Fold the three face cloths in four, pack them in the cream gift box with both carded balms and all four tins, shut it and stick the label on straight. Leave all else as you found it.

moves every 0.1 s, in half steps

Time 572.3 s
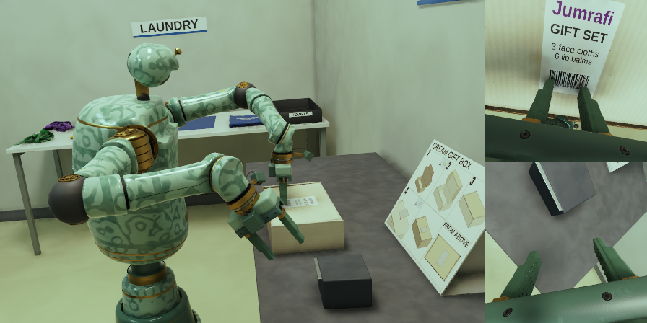C516 R516616481558582501580444476071e414573462 L523637604497600499497499400033e498559667

L500512500
L500508500
hold
hold
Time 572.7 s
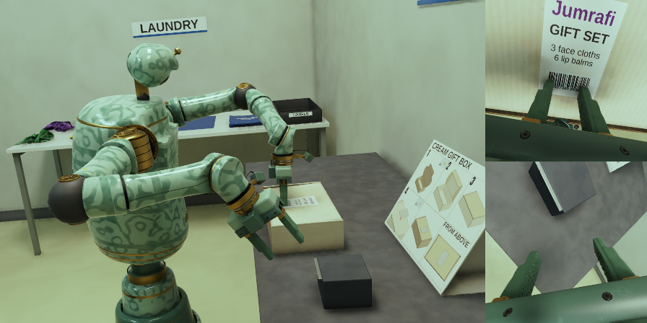C516 R516616481558582501580444476071e414573462 L523638604498600500497500400033e498559667

L500494500
L500484500
L500482500
hold
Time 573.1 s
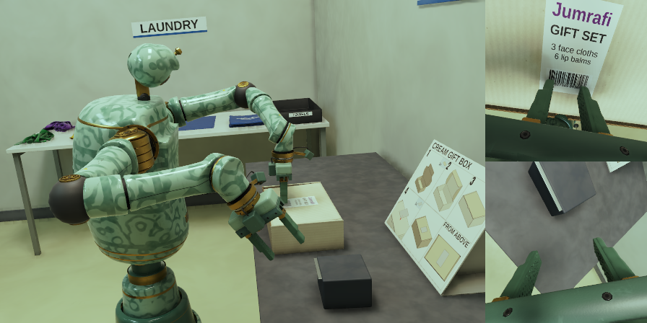C516 R516616481557582501580445476071e414573462 L523636604497600499497499400033e498558667

hold
hold
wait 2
L501472501501496499531
L504442502502492496540
